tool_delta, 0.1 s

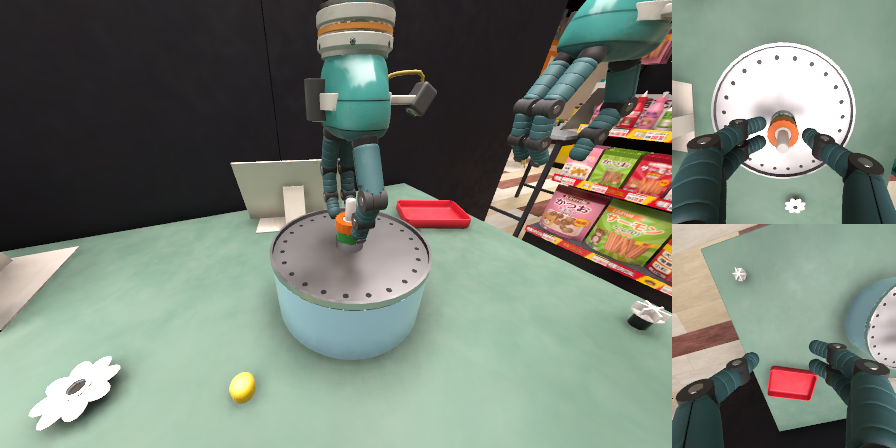R 267 56 278, 0 100 0, -98 0 -19, 55, tips 0 -36 146, 12 35 147, -12 35 147. L 17 121 228, 1 100 1, 28 0 -96, 39, tips 0 29 145, 12 -27 146, -12 -28 147. Base. Head -11 30. Camera 251, 0 50 87, 100 0 0

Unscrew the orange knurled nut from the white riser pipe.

R500500500500500500501t500500500i500500500m500500500 L500500500500499528491t500495500i500505500m500505500 B500500500 E501500
